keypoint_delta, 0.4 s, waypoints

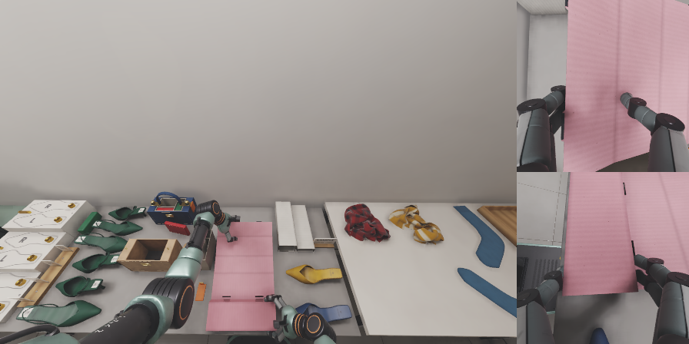R 44 883 113, -61 75 27, 0 -33 94, 85, tips 0 -54 146, 12 48 147, -12 49 147. L -112 794 418, 37 92 10, -1 11 -99, 51, tips 0 33 146, 12 -37 147, -12 -35 147. Base. Head 0 43. Camera 925, 0 68 73, 100 0 0

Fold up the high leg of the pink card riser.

R501505534497485475498532450t500510500i500494500m500492499 L500569470502483615501476523t500475492i500523495m500523495 E499500
